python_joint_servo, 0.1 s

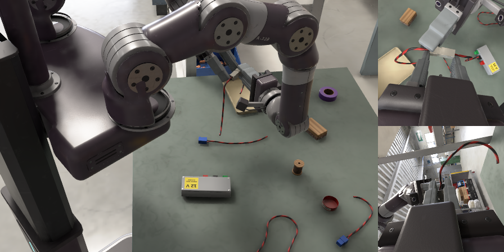R joints 19 71 25 79 -95 -91 94, 459 -94 220, 25 97 1, 1 1 -100, 15. L joints -17 11 83 58 -91 -38 41, 429 -69 219, 16 -70 -70, -97 -22 -1, 42. Torso joints 925. Base. Camera -257 -712 908, 46 55 -69, 76 -65 -1
right.servo_j([0.338, 1.246, 0.440, 1.373, -1.653, -1.586, 1.644])
right.gripper.move(0.015)
left.servo_j([-0.299, 0.196, 1.443, 1.009, -1.588, -0.664, 0.711])
left.gripper.move(0.042)
torso.move(0.925)
base.move(0.000, 0.000, 0.000)

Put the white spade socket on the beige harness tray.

right.servo_j([0.341, 1.247, 0.442, 1.374, -1.672, -1.588, 1.641])
right.gripper.move(0.007)
left.servo_j([-0.298, 0.199, 1.435, 1.005, -1.583, -0.652, 0.719])
left.gripper.move(0.032)
